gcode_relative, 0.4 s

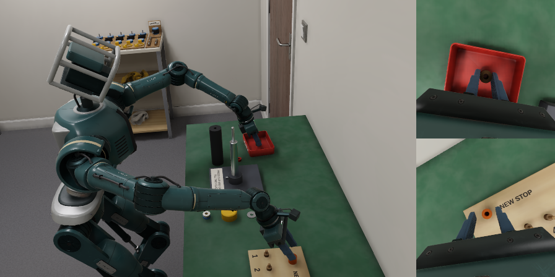R 660 -397 62, 48 -13 -87, -25 -97 1, 44. L 641 272 30, 37 3 -93, 8 -100 0, 24. Base. Camera 463 -1280 1015, -2 85 -52, 100 -2 -8

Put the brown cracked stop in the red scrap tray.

T1 G91 G1 X2.9 Y-1.1 Z-27.4
T2 G91 G1 X-0.1 Y0.2 Z-6.4 A0.0 B0.0 C0.0 S0.0
